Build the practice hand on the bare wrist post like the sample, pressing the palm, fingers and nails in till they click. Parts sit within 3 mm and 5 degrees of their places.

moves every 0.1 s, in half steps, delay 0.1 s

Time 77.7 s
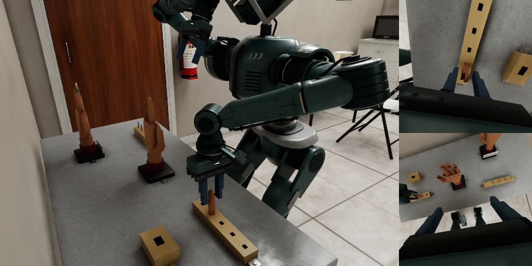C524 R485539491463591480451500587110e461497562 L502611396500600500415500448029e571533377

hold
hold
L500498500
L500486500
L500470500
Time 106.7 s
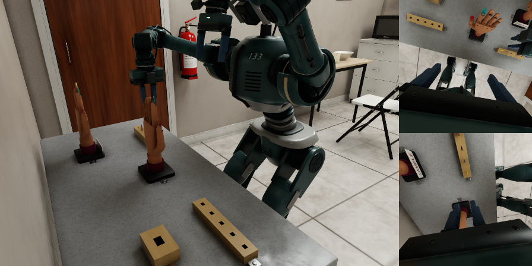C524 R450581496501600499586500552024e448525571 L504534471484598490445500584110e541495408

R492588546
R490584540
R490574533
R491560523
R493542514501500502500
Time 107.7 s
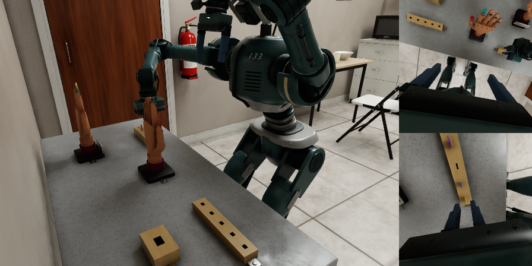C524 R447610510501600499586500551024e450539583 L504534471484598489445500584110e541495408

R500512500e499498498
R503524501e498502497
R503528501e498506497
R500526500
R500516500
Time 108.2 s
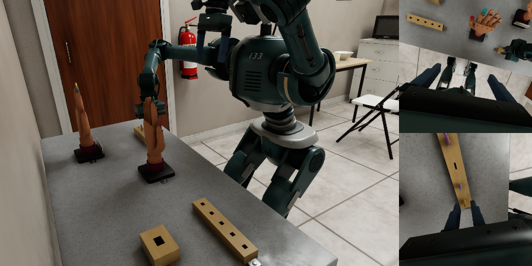C524 R447615510501600499586500551024e450540583 L504534471484598489445500584110e541495408

hold
hold
R500500500500498500476
hold
hold
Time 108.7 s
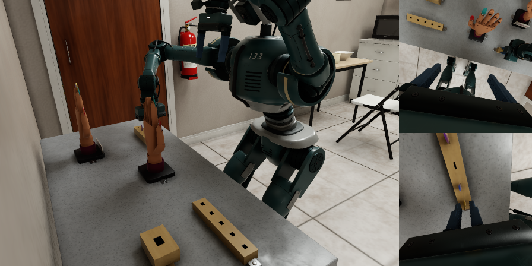C524 R447616510501600499586500551014e449541582 L504534471484598489445500584110e541495409

hold
R500500500
hold
R500498500
R500484500
R500464500
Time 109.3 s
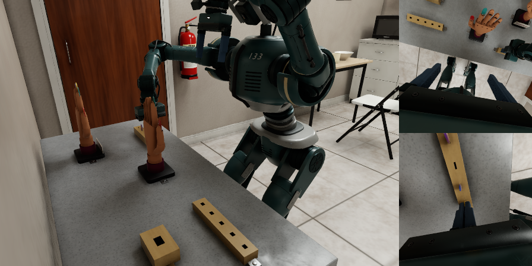C524 R447616510501600499586500551001e449541582 L504534471484598489445500584110e541495409

R501436494
R501412487
R503402475
R505400461e495452467
R506400453e495448456
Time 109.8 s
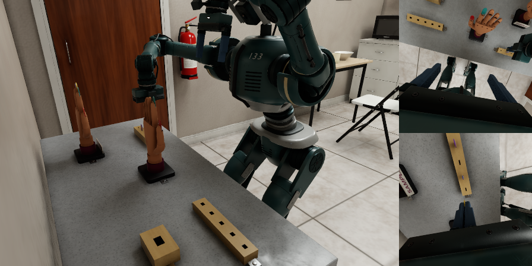C524 R447595506501600499586500552001e450534582 L504534471484598489445500584110e541495409

R507400452e497452454
R507400452e499454451
R507400452e503452450
R509402449e506452446
R515412442e507454438
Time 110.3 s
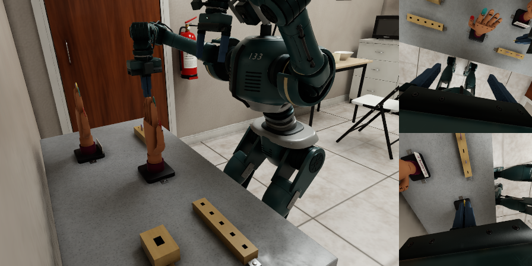C524 R449567493501600499586500551001e450521569 L504534471484598489445500584110e541495409

R527430428e509458425
R540450414e513464413
R548472409e516472411
R550490408e519482411
R533504419e515494424
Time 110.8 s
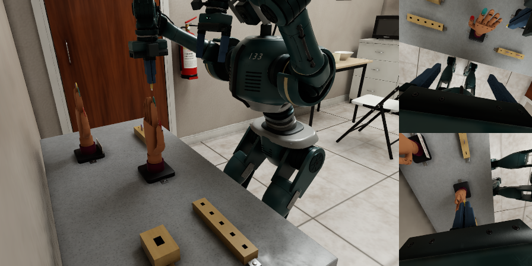C524 R458552471501600500586500552001e452510547 L504534471484598489445500584110e541495409

R512510435e511502440
R492512458e507508462
R481512474e501510480
R485508488e499506491
hold
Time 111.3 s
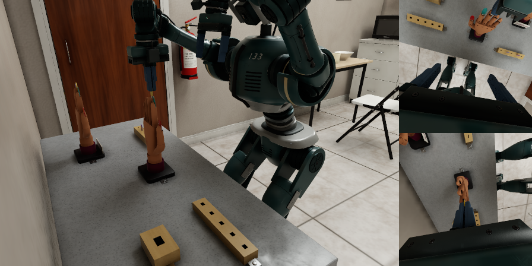C524 R459555458501600500586500551001e455510532 L504534471484598489445500584110e541495409

hold
hold
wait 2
R499500496
R498502494
R499508496
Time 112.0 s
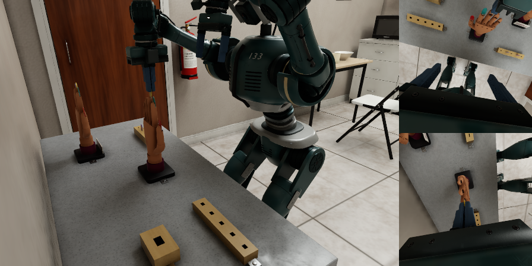C524 R459555457500600499586500551001e455510532 L504534471484598489445500584110e541495408

R499512498
R500516500
R500520500
R500522500
R499520498
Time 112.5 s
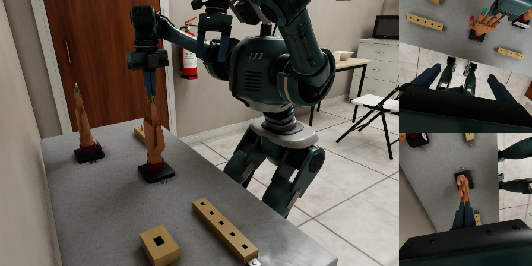C524 R459558457500600499586500552001e455512531 L504534471484598489445500584110e541495408

R499520498499500498500
R499518498
R499512498
R499508498
R499506498
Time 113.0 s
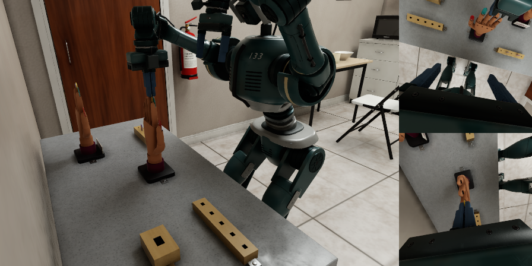C524 R459559457501600499586500551001e454512531 L504534471484598489445500584110e541495408

hold
hold
R500500500
R500496500
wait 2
R499496498500500500515
hold
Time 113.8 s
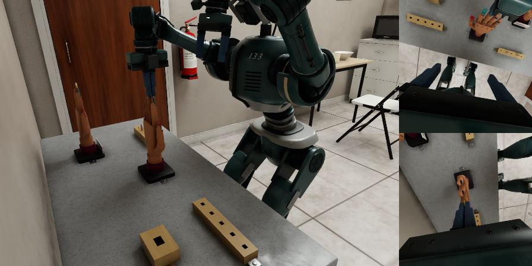C524 R459559457501600499586499551001e454512531 L504534471484598489445500584110e541495408

R500496500
hold
R501498502500500500508
R499486503
R498474511
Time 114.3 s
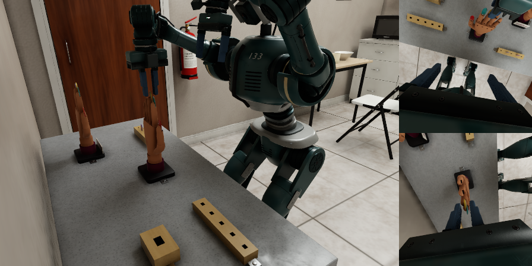C524 R458558457501600499586499551024e454512531 L504534471484598489445500584110e541495408

R488480541
R480494575
R472506597e481504596
R471516602
R472530600
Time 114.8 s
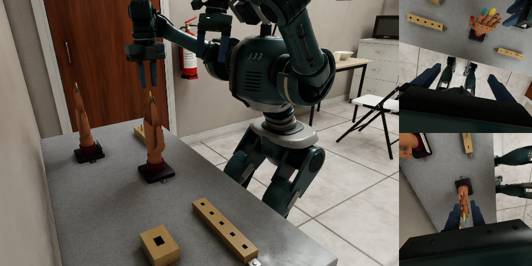C524 R455555471501600499586500551024e452511546 L504534471484598490445500584110e541495408

R469542596
R468554590501500502500
R468564583
R470568579e508540578
R469570577e513538575
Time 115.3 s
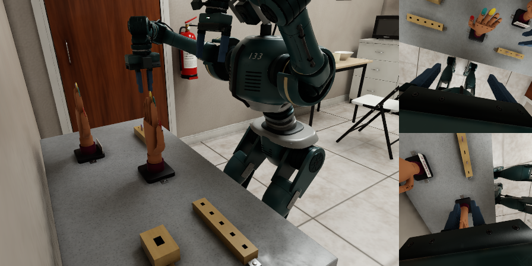C524 R447567497500600498586500552024e450521572 L504534471484598490445500584110e541495408

R467570578
R467570578
R469570580
R469570577
R471572576
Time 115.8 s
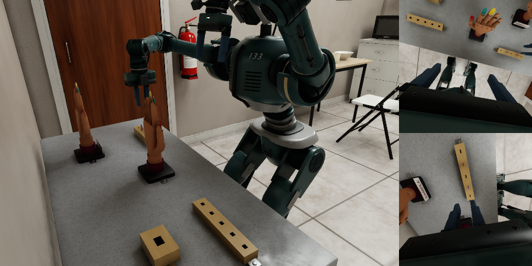C524 R439586518501600498586500552024e455533592 L504534471484598490445500584110e541495408

R470572572
R476570559
R480566542
R486554526
R493536514
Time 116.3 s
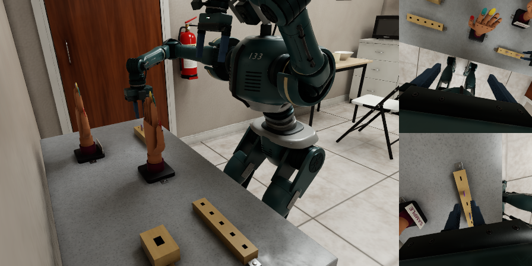C524 R432606535501600498586500551024e463542603 L504534471484598490445500584110e541495408

R497518507
R498506501
hold
hold
R499510498
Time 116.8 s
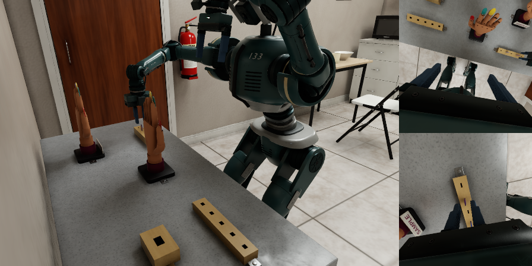C524 R431611537501600498586500551024e463543604 L504534471484598489445500584110e541495408

R499520498500502500500
R500524500
R500522500e497498495
R502514499
hold
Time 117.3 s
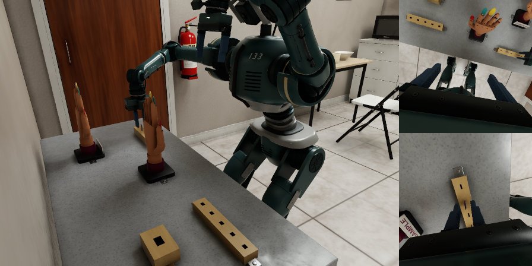C524 R431616537501600499586500551024e462544603 L504534471484598489445500584110e541495408

hold
R500500500500500500476
hold
hold
hold
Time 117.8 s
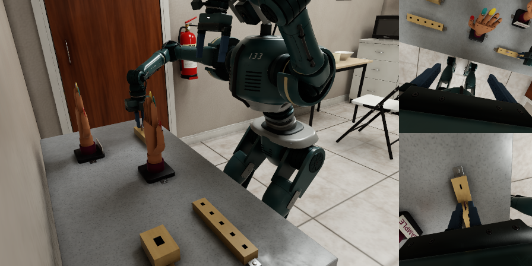C524 R431616537501600499586500551010e462544603 L504534471484598489445500584110e541495408

hold
hold
R500498500
R498484501
R499464498
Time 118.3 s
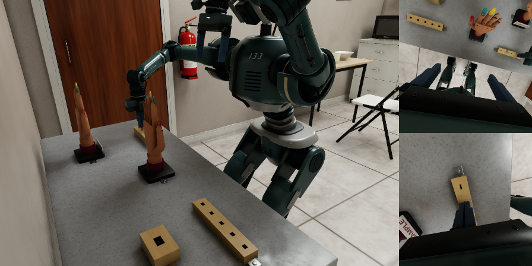C524 R431616537501600499586500551001e462544603 L504534471484598489445500584110e541495408

R502436489
R509416477
R518414455
R526420433e471462455
R529424424
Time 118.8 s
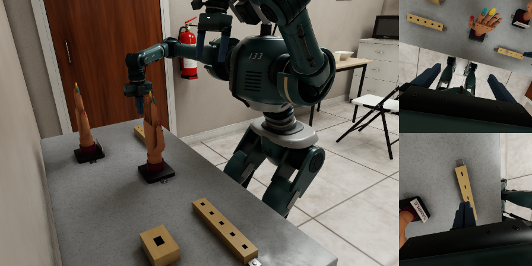C524 R433597530501600498586500551001e461540601 L504534471484598489445500584110e541495408

R531424423
R531426423
R531426423
R530426421
R531426420499498498500
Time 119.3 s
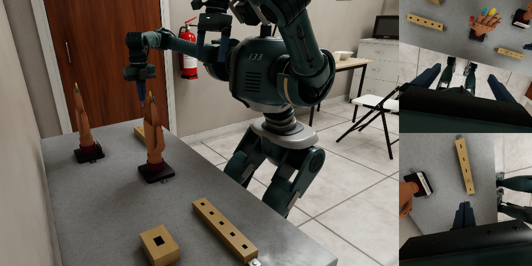C524 R441576509501600499586500551001e453528585 L504534471484598489445500584110e541495409

R531428423e491450424
R533428422e498448423
R536438417e502454415
R542452411e506462410
R547470407e508470406
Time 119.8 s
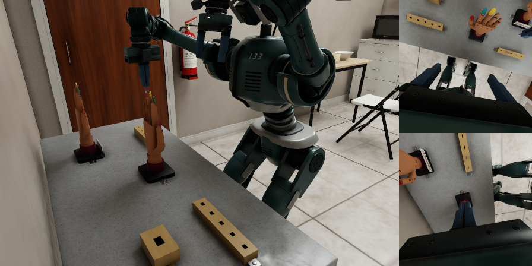C524 R450557486501600499586499551001e451515563 L504534471484598489445500584110e541495409

R548486409e510478410
R534500421
R511508436
R492512455
R483512473
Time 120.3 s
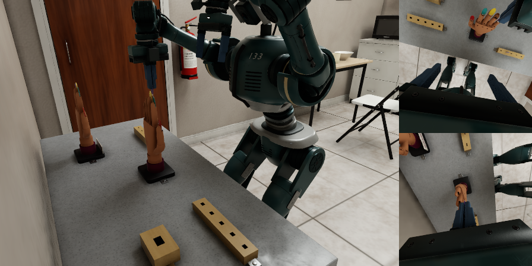C524 R458555465501600499586499551001e453510540 L504534471484598489445500584110e541495409

R485508488
hold
hold
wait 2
R498500501
R497504499
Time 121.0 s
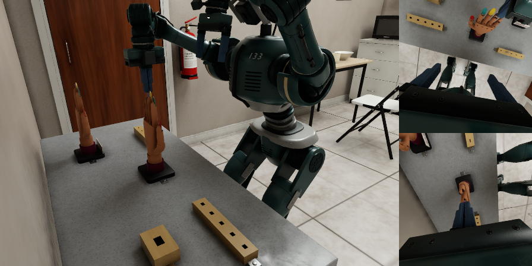C524 R456557463501600499586500551001e453512537 L504534471484598489445500584110e541495408

R497508499
R499512498
R500516500
R500520500
R500520500
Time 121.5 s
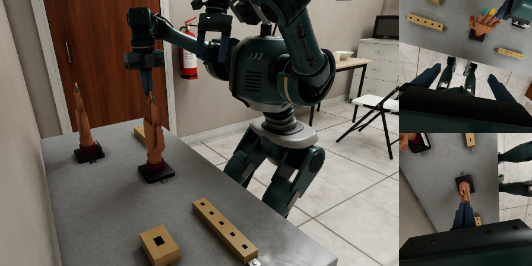C524 R455560463501600499586500551001e452513537 L504534471484598489445500584110e541495408

R500520500
R500520500
hold
R500514500
R500508500
R500506500
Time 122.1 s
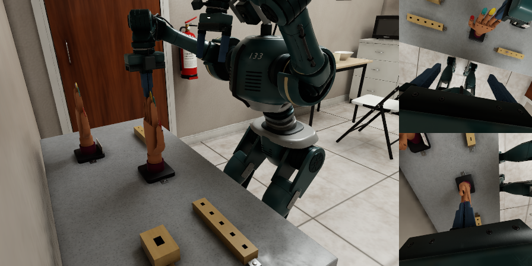C524 R455560462501600498586500551001e452514537 L504534471484598489445500584110e541495408

hold
hold
R500500500
R500496500
R500494500
hold
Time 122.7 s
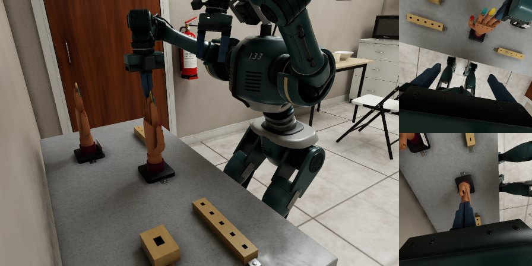C524 R455560462501600499586499551001e452514537 L504534471484598489445500584110e541495408

hold
R500494500500500500515
hold
hold
hold
R499494503501500502508
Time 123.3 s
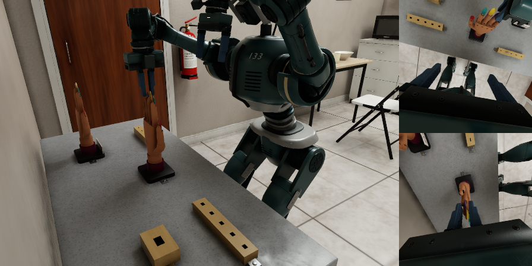C524 R455559462501600499586499551016e452513537 L504534471484598489445500584110e541495409

R499478506
R496476527
R488490563
R482508590e488506591
R479526600e489514605
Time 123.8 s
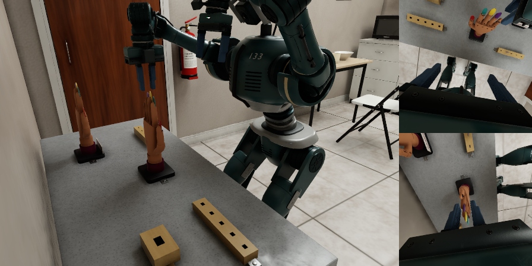C524 R454556469501600499586500551024e452512543 L504534471484598490445500584110e541495408

R478546595
R480566582
R481580574
R481586570
R480588565
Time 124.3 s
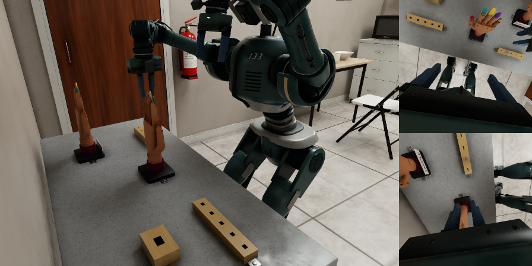C524 R449570493501600499586500551024e449521568 L504534471484598490445500584110e541495408

R480588565
R482590564500502500500e514542565
R481588562e518536560
R484584556
R485580543
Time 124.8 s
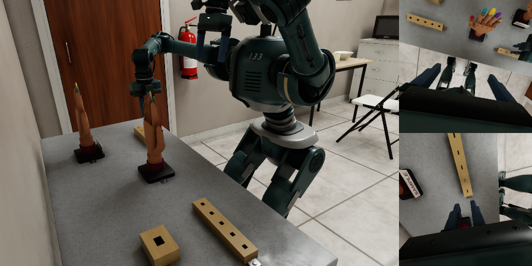C524 R444595511501600499586500551024e452533586 L504534471484598490445500584110e541495408

R486566530
R489548519
R493530512
hold
hold
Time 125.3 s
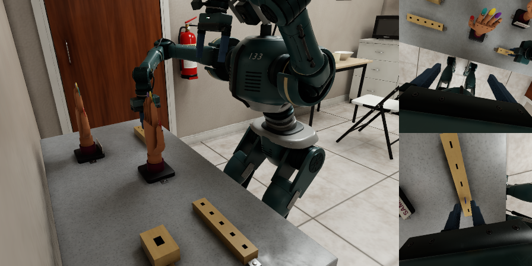C524 R441610519501600499586500551024e454540591 L504534471484598489445500584110e541495408

hold
hold
R502510499
R503522501500498500500
R501528502
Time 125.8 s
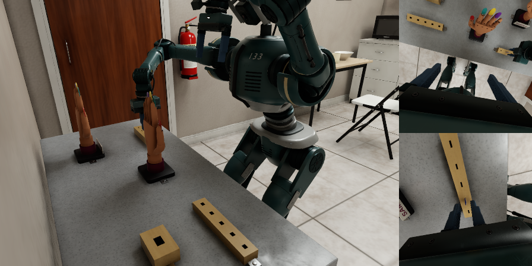C524 R442612519501600499586500551024e454540591 L504534471484598489445500584110e541495409

R500524500
R502514499
hold
hold
R500500500500500500476
